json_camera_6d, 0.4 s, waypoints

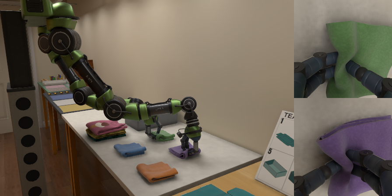R 203 263 1199, -11 89 44, -47 -44 77, 5, tips 0 -9 141, 12 12 144, -12 13 145. L 51 219 1427, 26 90 35, 79 -40 45, 5, tips 0 10 142, 12 -11 144, -12 -13 145. Base. Camera 538, -3 -98 -21
{"right": {"position": [0.203, 0.263, 1.199], "rotation": [-0.875, 0.126, -0.468, -0.472, -0.437, 0.766], "gripper": 0.005, "thumb": [0.000, -0.009, 0.141], "index": [0.012, 0.012, 0.144], "middle": [-0.012, 0.013, 0.145]}, "left": {"position": [0.051, 0.219, 1.427], "rotation": [-0.551, -0.162, 0.819, 0.795, -0.402, 0.455], "gripper": 0.005, "thumb": [0.000, 0.010, 0.142], "index": [0.012, -0.011, 0.144], "middle": [-0.012, -0.013, 0.145]}, "base": [0.000, 0.000, 0.000]}

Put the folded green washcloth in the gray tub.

{"right": {"position": [0.198, 0.226, 1.199], "rotation": [-0.875, 0.140, -0.464, -0.478, -0.415, 0.775], "gripper": 0.000, "thumb": [0.000, 0.012, 0.129], "index": [0.012, -0.008, 0.135], "middle": [-0.012, -0.007, 0.135]}, "left": {"position": [0.057, 0.182, 1.425], "rotation": [-0.546, -0.151, 0.824, 0.802, -0.379, 0.462], "gripper": 0.000, "thumb": [0.000, -0.013, 0.128], "index": [0.012, 0.008, 0.136], "middle": [-0.012, 0.008, 0.135]}, "base": [0.000, 0.000, 0.000]}
